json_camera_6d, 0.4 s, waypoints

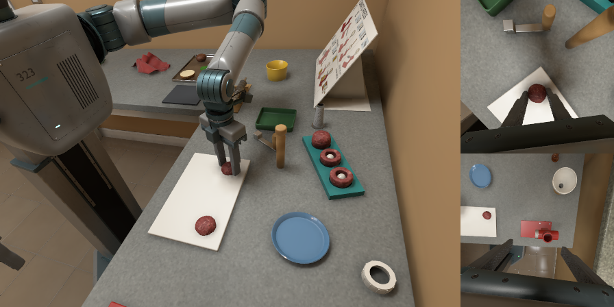R -266 158 231, 12 73 68, -39 66 -64, 128. L -3 37 755, 12 73 67, 68 43 -59, 48. Base. Camera 1420, -12 -73 -67
{"right": {"position": [-0.266, 0.158, 0.231], "rotation": [0.911, 0.190, -0.367, -0.395, 0.660, -0.639], "gripper": 0.128}, "left": {"position": [-0.003, 0.037, 0.755], "rotation": [0.719, -0.531, 0.449, 0.685, 0.430, -0.588], "gripper": 0.048}, "base": [0.000, 0.000, 0.000]}

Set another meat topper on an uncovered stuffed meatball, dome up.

{"right": {"position": [-0.266, 0.159, 0.231], "rotation": [0.911, 0.189, -0.367, -0.395, 0.659, -0.640], "gripper": 0.128}, "left": {"position": [0.009, 0.022, 0.729], "rotation": [0.719, -0.531, 0.449, 0.685, 0.430, -0.588], "gripper": 0.044}, "base": [0.000, 0.000, 0.000]}
